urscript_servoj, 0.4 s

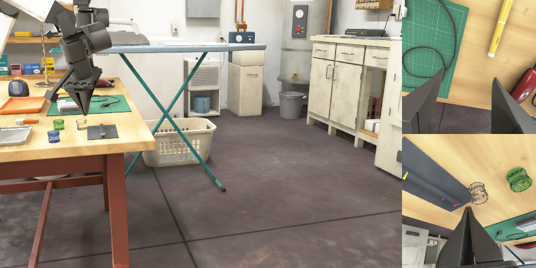R joints 5 4 115 44 70 -50, 381 -244 55, 23 37 -90, -85 53 0, 2. L joints 1 26 72 83 92 0, 398 298 128, -1 4 -100, 2 100 4, 75. Camera 298 -1341 296, 35 90 -28, 93 -36 1
servoj([0.0865, 0.0774, 2.0144, 0.7632, 1.2150, -0.8707]) # right
rq_move(248) # right
servoj([0.0250, 0.4478, 1.2485, 1.4554, 1.6073, 0.0021]) # left
rq_move(0) # left

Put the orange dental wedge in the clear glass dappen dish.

servoj([0.1101, 0.0364, 2.1005, 0.6933, 1.2030, -0.8429]) # right
rq_move(252) # right
